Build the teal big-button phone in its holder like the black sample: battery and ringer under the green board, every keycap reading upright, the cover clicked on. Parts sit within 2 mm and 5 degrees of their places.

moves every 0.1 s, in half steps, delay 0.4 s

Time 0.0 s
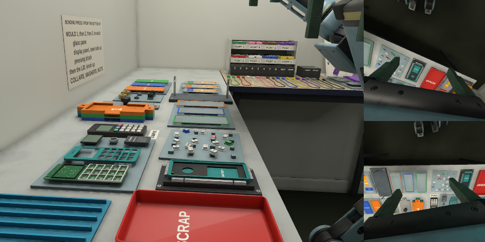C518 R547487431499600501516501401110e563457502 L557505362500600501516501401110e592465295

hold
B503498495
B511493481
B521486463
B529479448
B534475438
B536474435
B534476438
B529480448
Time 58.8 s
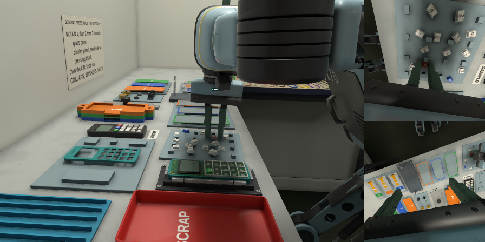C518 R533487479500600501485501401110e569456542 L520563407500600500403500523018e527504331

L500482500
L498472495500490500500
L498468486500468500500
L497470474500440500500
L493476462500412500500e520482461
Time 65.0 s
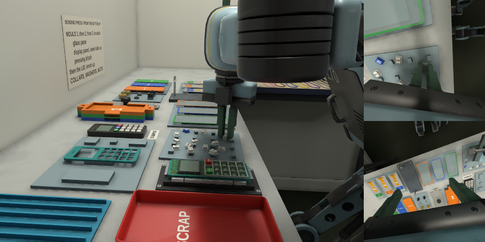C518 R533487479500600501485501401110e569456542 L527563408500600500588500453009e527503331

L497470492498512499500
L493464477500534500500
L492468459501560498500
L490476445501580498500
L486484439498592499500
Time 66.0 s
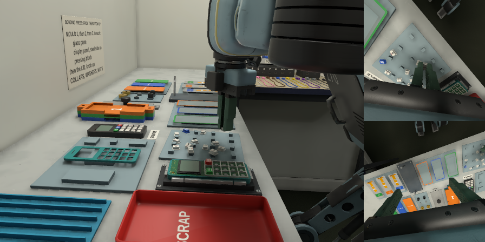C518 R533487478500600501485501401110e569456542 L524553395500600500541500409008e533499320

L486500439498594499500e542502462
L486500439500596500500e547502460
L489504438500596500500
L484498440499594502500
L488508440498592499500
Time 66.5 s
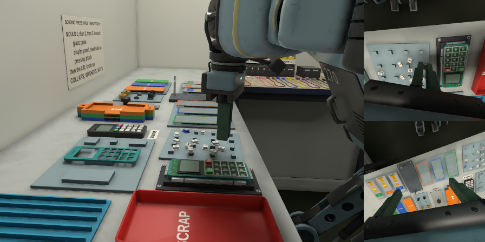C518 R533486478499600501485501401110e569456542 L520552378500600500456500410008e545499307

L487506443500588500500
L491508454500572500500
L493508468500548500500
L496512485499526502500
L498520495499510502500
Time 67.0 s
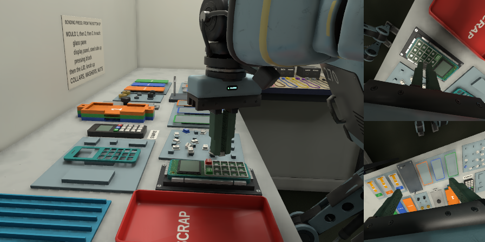C518 R533487479500600501485501401110e569456542 L517553362500600500403500474008e557500298

L500518500
hold
L500500500500500500500
L500500500
L500500500500500500508
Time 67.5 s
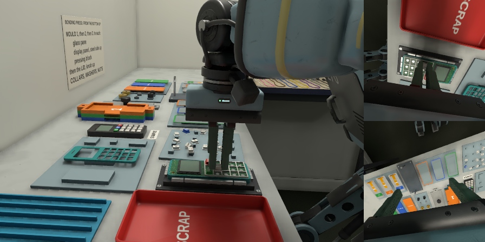C518 R533487479500600501485501401110e569456542 L516557356500600500400500506008e562502295

hold
hold
hold
hold
L500496500
L500488500
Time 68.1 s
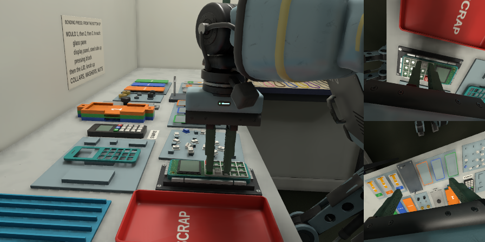C518 R533487479500600501485501401110e569456542 L516557356500600500400500506016e562502295

L494480517500498500500
L484478543500494500500e459488523
L470484579500488500500e425486547
L459494607500482500500
L461512608500484500500
L468530589500488500500
L482532553500492500500
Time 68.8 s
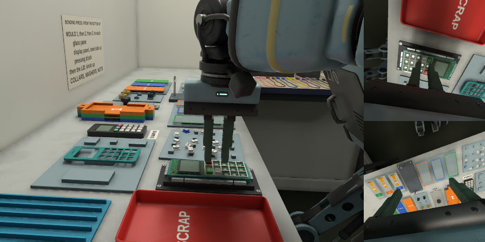C518 R533487478500600501485501401110e569456542 L514554360500600500400500504016e558501297

L493516521
hold
hold
L501502498
L501510498
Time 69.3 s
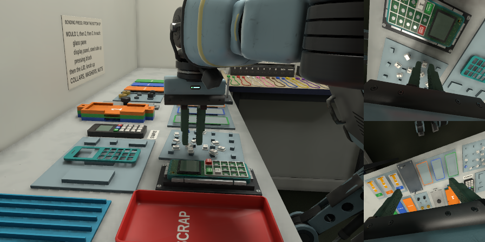C518 R533487479500600501485501401110e569456541 L505558383500600499400500492016e538502314

L499518497
L498516499
hold
L500500500
hold
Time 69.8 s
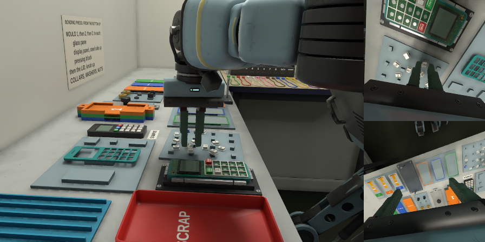C518 R533487479500600501485501401110e569456541 L505559383500600500400500491016e538502314

L500498500500500500491
L500500500
hold
hold
L500498500
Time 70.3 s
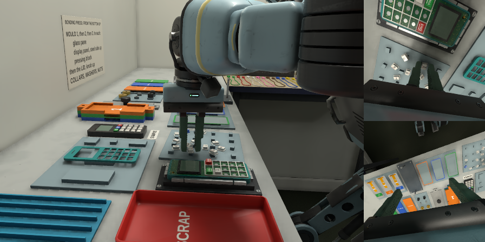C518 R533487479500600501485501401110e569456541 L505561383500600500400500491015e538503314

L500488500
L501474498
L508466482500502500500
L518466462500506500500
L528474440500512500500e549484450
L534486426500514500500
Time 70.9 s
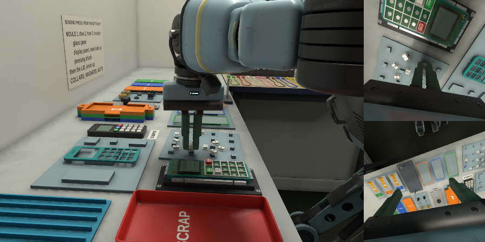C518 R533487479500600501485501401110e569456541 L505559383500600500400500491009e538503314

L535498424500514500500
L531506433501512498500
L522510453498508499500
L513514473498506499500
L506520487
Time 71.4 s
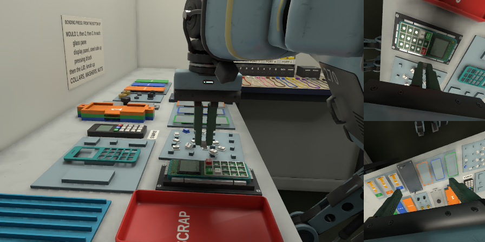C518 R533487479500600501485501401110e569456542 L512552369500600500400500500009e548499304

L502522496
L500514500
hold
hold
hold
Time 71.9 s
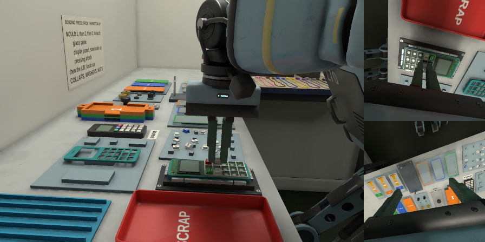C518 R533487479500600501485501401110e569456542 L516556360500600500400500506009e559501297

L499500497
hold
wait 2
L500500500500500500508
hold
hold
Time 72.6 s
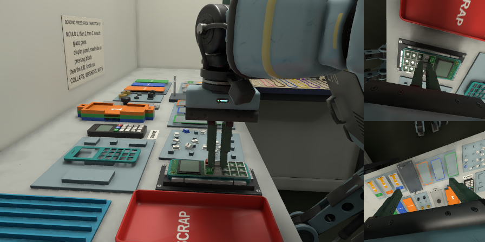C518 R533487479500600501485501401110e569456542 L516557360500600499400500506009e559502297

hold
L500496500
L500488500
L496482514500498500500
L488482536500496500500
L476484566500494500500
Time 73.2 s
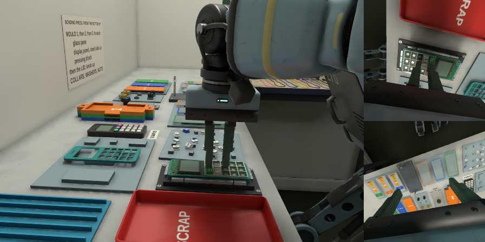C518 R533487479500600501485501401110e569456542 L516557360500600499400500506017e559502297

L464488596500490500500e413488568
L461494614500488500500e406488584
L459498618500488500500e413490594
L460504616500488500500
L460512616502488501500
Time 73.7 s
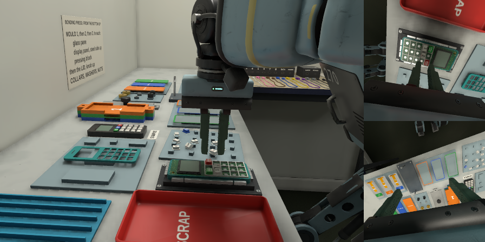C518 R533487478500600501485501401110e569456541 L513553367500600500400500503017e552501301

L465522605502490501500
L471528581502492501500
L482528549
L491516520
L498502504499500502500
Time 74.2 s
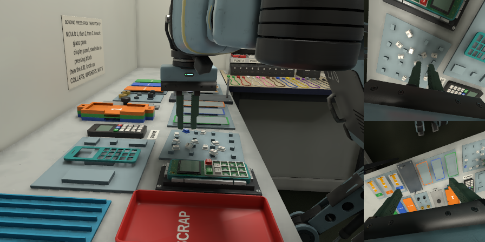C518 R533487479500600501485501401110e569455542 L502554398501600499400501492017e529499327

hold
hold
L498512499
L498522499
L499522497
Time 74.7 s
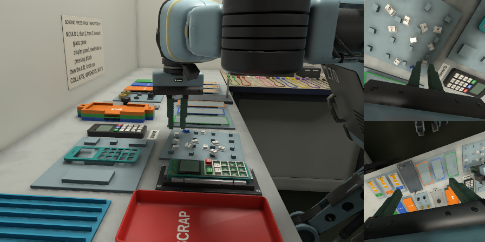C518 R533487478500600501485501401110e569455542 L498559410500600500401500488017e523502338

L499512497
L500506500
hold
hold
hold
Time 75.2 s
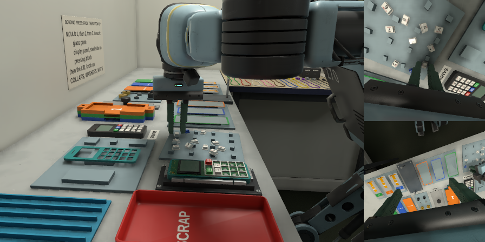C518 R533487479500600501485501401110e569455542 L498562410500600499401500488017e524504338

L500498500500498500491
hold
L500500500
hold
L500494500
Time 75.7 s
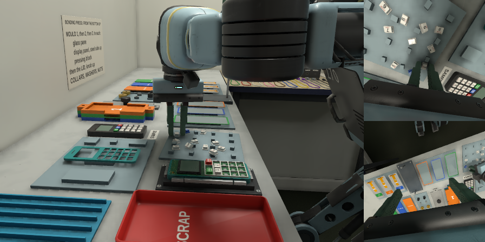C518 R533487479500600501485501401110e569455542 L498563410500600499401500488016e524504338

L500482500
L504468486500502500500
L516458461500506500500
L528460429500508500500
L539472401500510500500
L546486382501512498500e569490393
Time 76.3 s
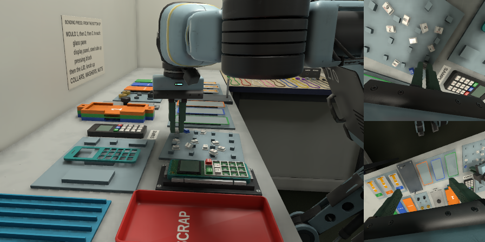C518 R533487479500600501485501401110e569455542 L498560410500600500401500488009e523504338

L550494378501514498500e583492391
L547502385500514500500e586500405
L542508400500512500500e585502420
L532508422498508499500
L521510446498506499500
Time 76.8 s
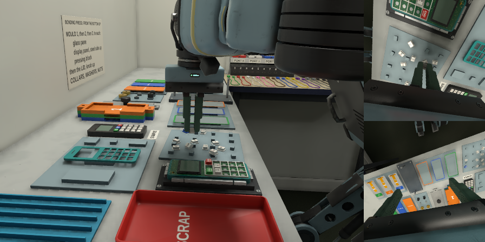C518 R533487479500600501485501401110e570455542 L507552386500600500400500497009e534500319

L512518470
L503520488
L501516498
L499508502
L499502502
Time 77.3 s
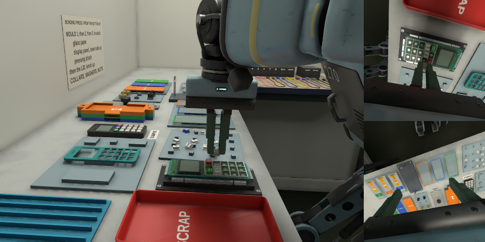C518 R533487479500600501485501401110e570455542 L516555365500600500400500505009e554500300

hold
hold
L500500500500500500507
hold
hold
hold
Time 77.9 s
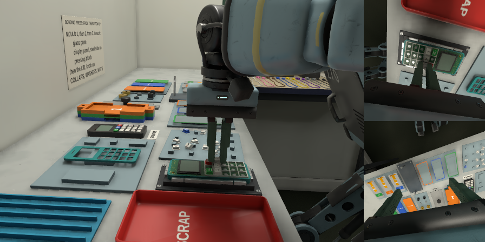C518 R533487479500600501485501401110e570455542 L516557365500600500400500505009e555501299

L500492500
L500480500
L500478500
L500488500
hold
hold
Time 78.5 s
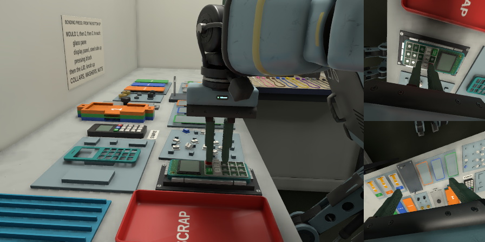C518 R533487479500600501485501401110e570455542 L516557365500600500400500505016e555501299

L500494491500500500484
L499492484
L498504479
L499516482
L499516488
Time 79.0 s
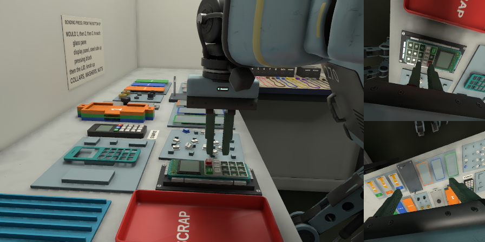C518 R533487479500600501485501401110e570455542 L516554364500600500400500505015e555500299

L500506496
hold
hold
L500508500
L500514500
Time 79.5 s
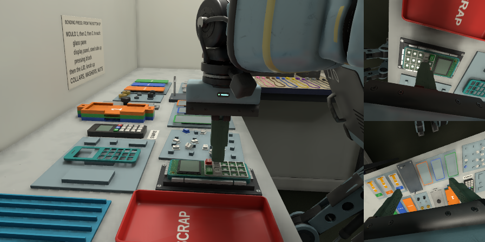C518 R533487479500600501485501401110e570455542 L516555360500600500400500505000e559501297

L500512500
L498504499
L500500496
L499500493
L499500493
L499500493
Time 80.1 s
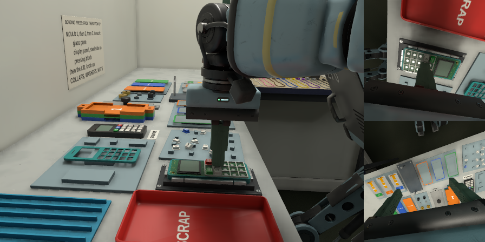C518 R533487479500600501485501401110e570455542 L516557360500600499400500505000e559501297

L500498496
L501494498
L500486500
L500478500
L500484500
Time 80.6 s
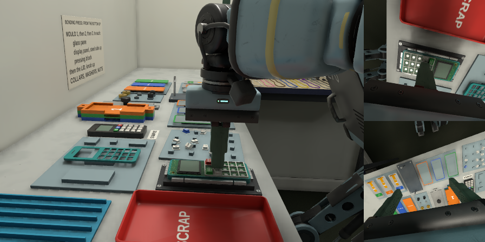C518 R533487479500600501485501401110e570455542 L516557359500600499400500505000e560501296

hold
hold
L494496528500490500516
L488490560500478500500
L479490598500466500500e414492562
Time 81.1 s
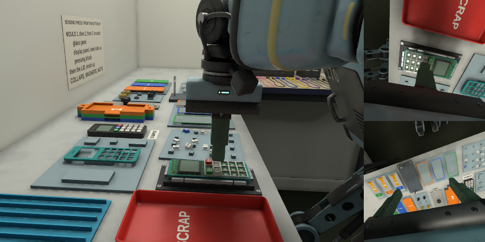C518 R533487479500600501485501401110e570455542 L516554358500600499400500505000e560501296

L473494624500458500500e400490582
L472498637500454500500e396496602
L474500638500452500500e407498611
L475510636500452500500e418504614
L472512632502454501500e434504615
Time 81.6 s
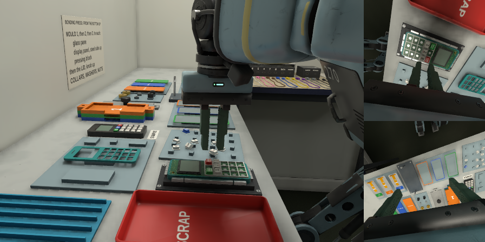C518 R533487478500600501485501401110e569455542 L513552370500600500400500491016e550500303

L480530610502462501500e453514597
L483532580501472503500
L492526541500484500500
hold
hold
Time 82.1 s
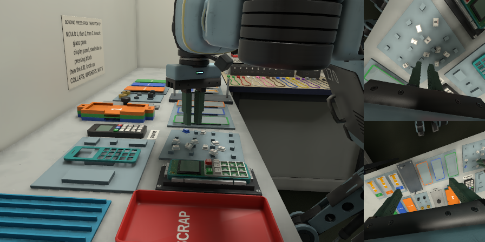C518 R533487479500600501485501401110e569456542 L506554406501600499413501450016e526500333

hold
hold
hold
L498510499
L498520499
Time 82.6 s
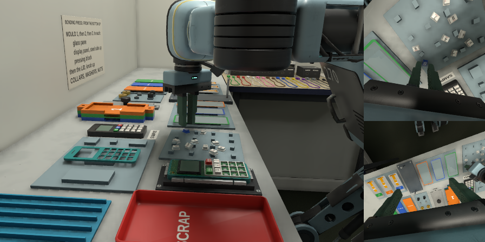C518 R533487478500600501485501401110e569456542 L504559417501600499421500439016e522502343

L498522499
L500516500
hold
hold
hold
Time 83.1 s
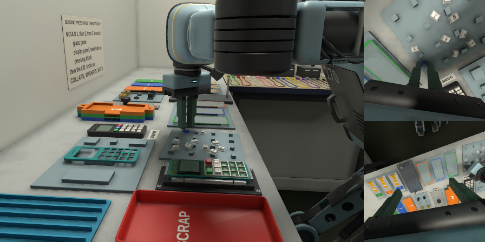C518 R533487479500600501485501401110e569456542 L503561417501600500421500439016e522503343

L499500502500500500492
hold
L500500500
hold
L500492500
L500480500500500500497
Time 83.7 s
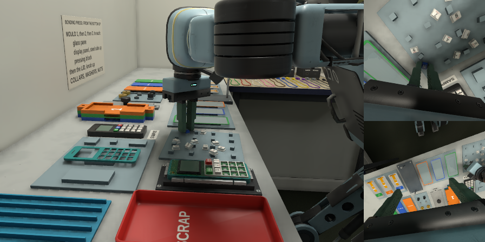C518 R533487479500600501485501401110e569456542 L503563417501600500421500439009e522504343

L502468486500504500500
L506462463500512500500
L511464433500524500500
L514470403500534500500e540482413
L518482385500540500500e556486398
L517492382500542500500e565494398
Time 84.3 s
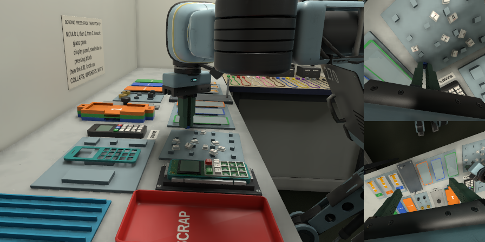C518 R533487479500600501485501401110e569456542 L504559416501600500420500440008e522503342

L519500383500544500500e570504405
L520502381500544500500e579506411
L516502389500540500500e583502420
L516506399500536500500e579500435
L512512422498528499500
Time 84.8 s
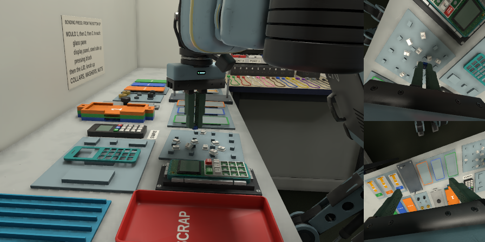C518 R533487478500600501485501401110e570455542 L507552391500600500406500467008e534499319

L507514451498518499500
L501512474500510500500
L501518489
L501518498
hold
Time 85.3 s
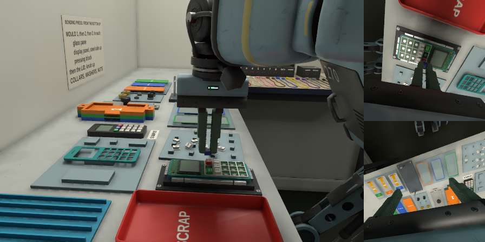C518 R533487478500600501485501401110e569456542 L512554364500600500400500501008e554500299

hold
hold
hold
L497500501498500499500
hold
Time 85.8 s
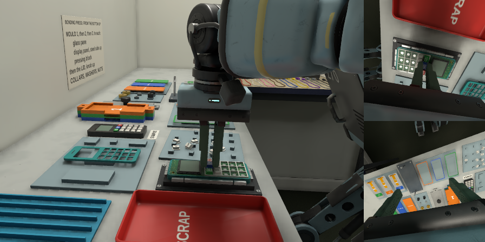C518 R533487479500600501485501401110e570455542 L513557360500600500400500505008e557501297

hold
hold
L503498499
hold
hold
hold
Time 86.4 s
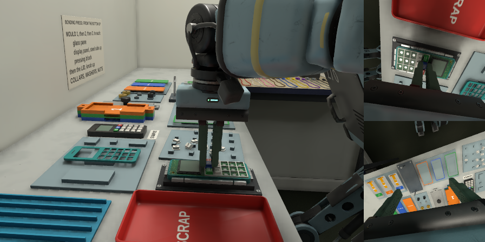C518 R533487479500600501485501401110e569455542 L512557360500600499400500505008e557501298

L500502500500500500513
hold
L500500500
hold
L500496500
L500488500
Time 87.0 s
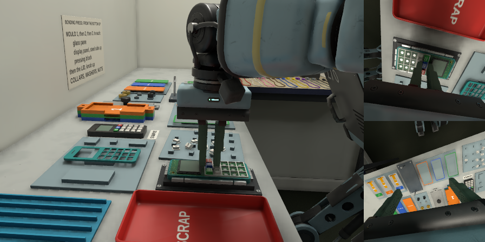C518 R533487479500600501485501401110e569455542 L512557360500600499400500505019e557501298

L499482513500496500500
L496480538500488500500
L492484569500476500500
L490490599500464500500e423494561
L487498615500458500500e416492576
L486504621500456500500e417498589
